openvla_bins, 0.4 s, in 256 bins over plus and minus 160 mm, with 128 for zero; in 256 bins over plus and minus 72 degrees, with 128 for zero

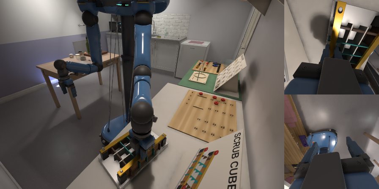R -545 -6 985, -1 85 52, -90 -24 37, 94. L -3 249 547, -1 85 53, -69 -39 61, 17. Base. Camera 1400, 1 -85 -53

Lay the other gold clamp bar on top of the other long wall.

128 128 128 128 128 128 255 128 132 131 128 128 128 1 128 128 128
